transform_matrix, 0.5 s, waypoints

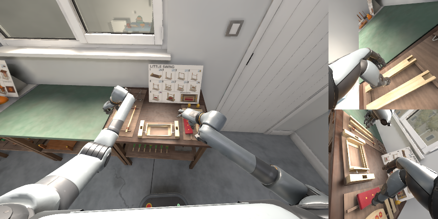R 511 -148 884, 31 -5 -95, 72 67 20, 94, tips 17 -8 123, 29 102 125, 6 102 125, -13 40 66. L 656 334 820, -1 -1 -100, -13 -99 1, 36, tips 17 -21 123, 26 -73 125, 6 -73 125, -13 -40 67. Base. Camera 129 -3 1416, 67 -3 -74, -4 -100 0
right matrix: -0.627 0.716 0.307 0.511 0.740 0.671 -0.051 -0.148 -0.243 0.195 -0.950 0.884; gripper: 0.094; thumb: 0.017 -0.008 0.123; index: 0.029 0.102 0.125; middle: 0.006 0.102 0.125; ring: -0.013 0.040 0.066
left matrix: 0.992 -0.126 -0.008 0.656 -0.127 -0.992 -0.008 0.334 -0.007 0.009 -1.000 0.820; gripper: 0.036; thumb: 0.017 -0.021 0.123; index: 0.026 -0.073 0.125; middle: 0.006 -0.073 0.125; ring: -0.013 -0.040 0.067
base: 0.000 0.000 0.000

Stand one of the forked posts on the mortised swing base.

right matrix: -0.079 0.958 0.276 0.506 0.981 0.124 -0.151 -0.206 -0.179 0.258 -0.949 0.892; gripper: 0.093; thumb: 0.017 -0.009 0.124; index: 0.028 0.101 0.125; ring: -0.013 0.041 0.067
left matrix: 0.992 -0.127 -0.007 0.656 -0.127 -0.992 -0.007 0.334 -0.006 0.008 -1.000 0.821; thumb: 0.017 -0.021 0.124
